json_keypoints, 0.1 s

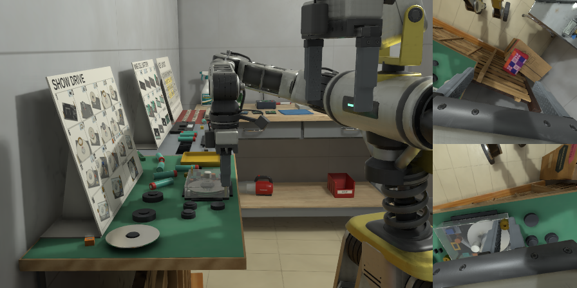R 338 -162 1055, 0 0 -100, 21 98 0, 16. L 310 240 1284, 0 0 -100, 0 100 0, 110. Base. Camera 608 734 1348, -26 -94 -22, -96 27 -2
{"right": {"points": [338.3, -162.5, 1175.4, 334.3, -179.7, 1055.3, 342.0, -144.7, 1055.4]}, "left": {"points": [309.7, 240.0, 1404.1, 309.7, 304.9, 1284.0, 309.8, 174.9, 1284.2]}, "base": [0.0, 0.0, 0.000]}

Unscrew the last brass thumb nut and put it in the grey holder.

{"right": {"points": [338.4, -162.4, 1175.4, 342.3, -176.0, 1055.4, 334.1, -148.4, 1055.4]}, "left": {"points": [309.9, 239.8, 1404.2, 309.9, 304.8, 1284.2, 310.1, 174.8, 1284.2]}}
